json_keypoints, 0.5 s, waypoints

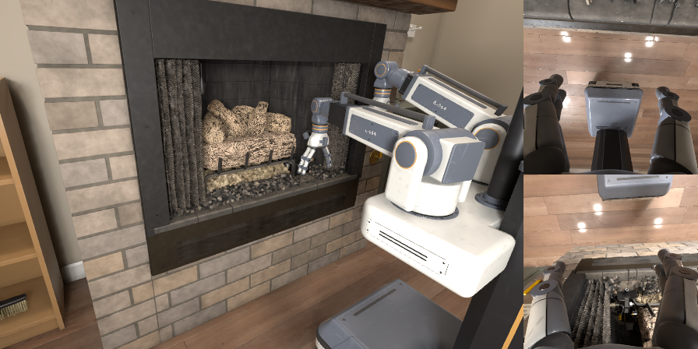R 453 -170 827, 0 0 -100, 0 100 0, 126, tips 0 -75 146, 12 74 147, -12 74 147. L 546 44 694, 0 0 -100, 0 -100 0, 126, tips 0 75 145, 12 -74 147, -12 -74 147. Camera -259 843 1104, 77 -52 -37, -55 -84 3
{"right": {"points": [452.9, -170.4, 946.9, 452.6, -243.4, 826.9, 452.7, -97.3, 826.9], "thumb": [0.0, -74.9, 145.6], "index": [11.5, 73.6, 146.7], "middle": [-11.5, 73.6, 146.7]}, "left": {"points": [546.4, 43.7, 813.5, 546.1, -29.3, 693.5, 546.2, 116.8, 693.6], "thumb": [0.0, 75.2, 145.4], "index": [11.5, -74.1, 146.5], "middle": [-11.5, -74.1, 146.5]}}

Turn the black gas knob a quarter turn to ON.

{"right": {"points": [453.2, -170.8, 839.1, 453.0, -243.9, 719.1, 453.1, -97.8, 719.1]}, "left": {"points": [546.4, 43.5, 706.1, 546.3, -29.5, 586.0, 546.3, 116.6, 586.1]}}
